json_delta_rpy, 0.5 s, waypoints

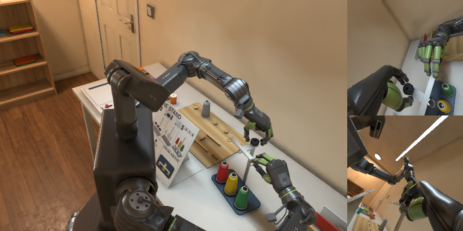R 462 17 258, -32 88 -34, -11 32 94, 3, tips 15 36 124, 24 53 126, 6 53 125, -10 43 56, -22 42 51. L 484 106 282, 0 0 -100, -95 31 0, 38, tips 15 -20 124, 24 -73 125, 7 -73 125, -10 -40 66, -22 -39 59. Base. Camera 81 -655 1008, 9 78 -61, 99 -10 2

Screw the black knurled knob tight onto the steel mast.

{"right": {"position": {"x": 0.3, "y": -0.1, "z": -0.3}, "rotation": {"roll": 0.3, "pitch": 0.0, "yaw": -0.5}, "grip": 0.00, "thumb": {"thumb_x": 1.7, "thumb_y": 11.7, "thumb_z": -3.5}, "index": {"index_x": -3.0, "index_y": -9.9, "index_z": -4.0}, "middle": {"middle_x": 0.0, "middle_y": 0.0, "middle_z": 0.1}, "ring": {"ring_x": -0.5, "ring_y": -0.2, "ring_z": -0.3}, "little": {"little_x": 0.4, "little_y": 0.0, "little_z": 0.1}}, "left": {"position": {"x": -0.2, "y": -1.1, "z": 0.3}, "rotation": {"roll": 0.3, "pitch": 0.4, "yaw": 62.6}, "grip": 0.41, "thumb": {"thumb_x": -0.1, "thumb_y": -0.1, "thumb_z": 0.0}, "index": {"index_x": -0.5, "index_y": -0.4, "index_z": 0.1}, "middle": {"middle_x": 0.0, "middle_y": 0.2, "middle_z": -0.1}, "ring": {"ring_x": -0.1, "ring_y": 0.0, "ring_z": -0.1}, "little": {"little_x": 0.2, "little_y": 0.0, "little_z": 0.9}}, "base": {"forward": -0.4, "left": -0.1, "turn_left": 0.0}}
